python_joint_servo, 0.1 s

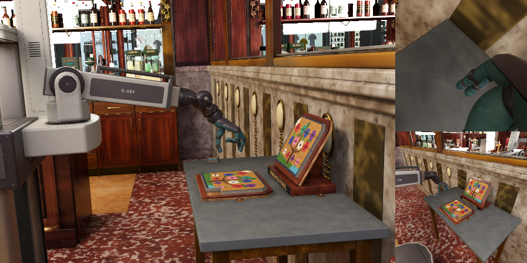R joints -11 79 14 -9 -44 17, 637 107 69, -1 2 -100, 100 -3 -1, 65, tips 15 7 122, 23 87 123, 6 87 123, -8 31 78, -18 32 70. Torso joints 597. Base. Camera 252 -1477 410, 16 97 -16, 99 -17 -4
arm.servo_j([-0.186, 1.385, 0.014, -0.156, -0.763, 0.301])
arm.gripper.move(0.065)
arm.move_thumb(0.015, 0.007, 0.122)
arm.move_index(0.023, 0.087, 0.123)
arm.move_middle(0.006, 0.087, 0.123)
arm.move_ring(-0.008, 0.031, 0.078)
arm.move_little(-0.018, 0.032, 0.070)
torso.move(0.597)
base.move(0.000, 0.000, 0.000)

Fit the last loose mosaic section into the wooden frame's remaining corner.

arm.servo_j([-0.323, 1.388, 0.018, -0.413, -0.860, 0.730])
arm.move_ring(-0.008, 0.031, 0.077)
arm.move_little(-0.018, 0.033, 0.070)
